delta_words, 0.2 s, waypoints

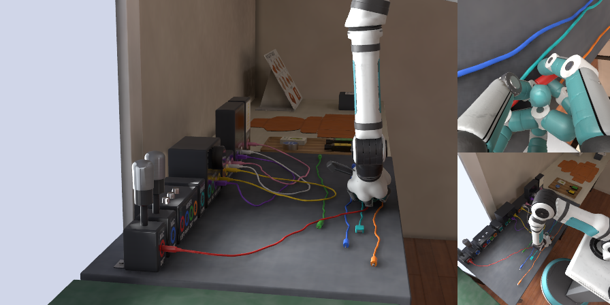R 360 518 1767, 16 70 69, 98 -21 -1, 18, tips 0 12 127, 20 -7 147, 13 18 148, 14 -10 106, 22 8 82. Base. Camera 519, 0 21 98, 100 0 0

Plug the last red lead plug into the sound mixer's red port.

R down 2 tipaway 0 open 7t500516474i493503499m493490498r498493488l499498511 B500500500
